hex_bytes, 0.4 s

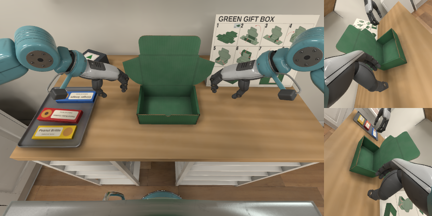R 214 358 322, 7 99 12, -88 0 48, 50, tips 16 14 124, 21 79 125, 4 79 125. L -166 358 327, -6 99 14, -89 1 -45, 50, tips 15 -14 125, 21 -79 125, 4 -80 125. Base. Head 0 54. Camera 509, 0 81 58, 100 0 0

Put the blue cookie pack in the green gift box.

8098038007F28008047BB8008008008008008008008008007D282E8177F98147AA72F7FC8218048007E18008007E0800800800800800800
